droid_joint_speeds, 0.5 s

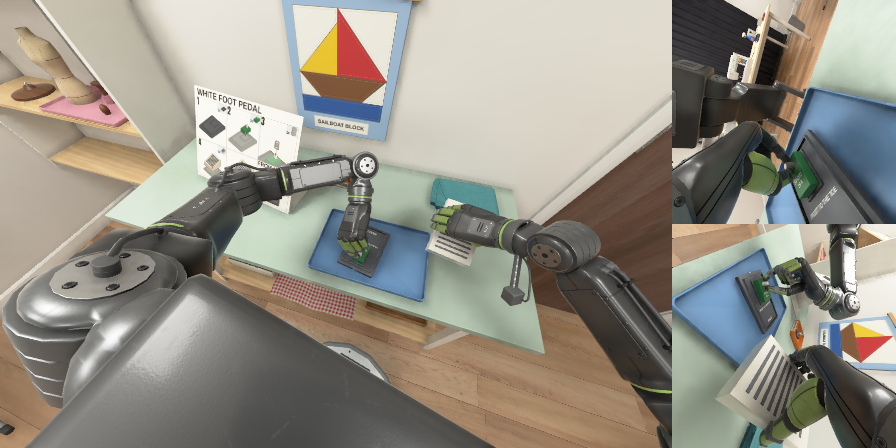R joints 43 40 -49 112 57 -58 -48, 505 -88 123, 59 -1 -81, -1 100 -1, 96, tips 14 -11 123, 20 102 125, 4 99 126, -13 99 123, -27 92 108. L joints 58 32 -69 82 108 -105 -148, 379 115 54, -11 -47 -87, 99 -15 -4, 0, tips 15 -36 124, 16 -59 125, 7 -45 63, -10 -43 57, -22 -41 52. Torso joints 431. Base. Head 28 54. Camera 88 34 590, 52 27 -81, 46 -89 0

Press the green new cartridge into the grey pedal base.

[0.00, 0.00, 0.00, 0.00, 0.00, 0.00, 0.00, 0.16, 0.002, 0.000, 0.000, 0.002, 0.001, 0.000, 0.000, 0.000, 0.000, 0.000, 0.000, 0.000, 0.000, 0.000, 0.000, -0.01, -0.01, -0.01, -0.02, -0.02, 0.01, -0.02, 1.00, 0.000, -0.006, -0.002, 0.002, 0.009, -0.003, 0.000, 0.000, 0.000, 0.000, 0.000, 0.000, 0.000, 0.000, 0.000, 0.000, 0.000, 0.000, 0.000, 0.00, 0.00]
